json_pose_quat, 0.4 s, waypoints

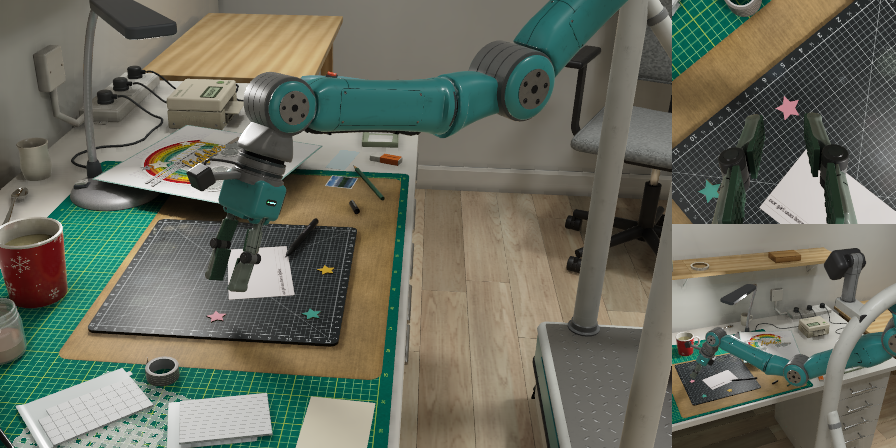R 956 543 808, 26 36 -90, 81 -59 0, 33. Camera 712 1448 1344, 10 -89 -45, -99 -11 0
{"arm": {"position": [0.956, 0.543, 0.808], "rotation": [0.104, -0.867, -0.443, -0.203], "gripper": 0.033}}

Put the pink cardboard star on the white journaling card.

{"arm": {"position": [0.974, 0.565, 0.774]}}
